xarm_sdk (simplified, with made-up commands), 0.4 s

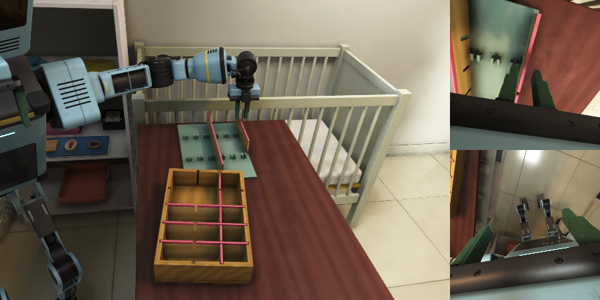R 365 21 404, 0 0 -100, 0 -100 0, 110. L 208 831 94, 1 0 -100, 51 86 1, 22. Base. Camera 1026 -36 772, -58 57 -58, 66 75 7
right.set_servo_cartesian([365.0, 20.9, 404.5, -180.0, -0.1, 0.0])
right.set_gripper_position(850)
left.set_servo_cartesian([207.8, 831.3, 94.2, 179.6, 0.3, 149.7])
left.set_gripper_position(171)
base.move(0.0, 0.0, 0.0)

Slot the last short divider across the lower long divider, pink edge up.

left.set_servo_cartesian([209.6, 829.7, 73.3, 180.0, 0.6, 149.1])
base.move(0.1, -0.1, 0.0)
